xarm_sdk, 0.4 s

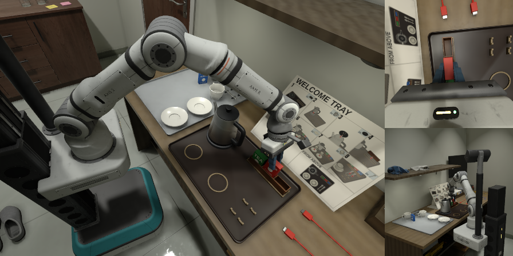R 643 -355 92, 6 -33 -94, -98 -19 0, 21. Base. Camera 200 -547 682, 30 58 -76, 91 -40 6
arm.set_servo_cartesian([642.6, -355.3, 92.3, -180.0, -19.8, -79.3])
arm.set_gripper_position(160)
base.move(0.0, 0.0, 0.0)

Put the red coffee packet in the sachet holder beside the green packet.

arm.set_servo_cartesian([643.2, -355.1, 82.9, -179.9, -19.8, -79.3])
arm.set_gripper_position(150)
base.move(0.2, 0.0, 0.0)
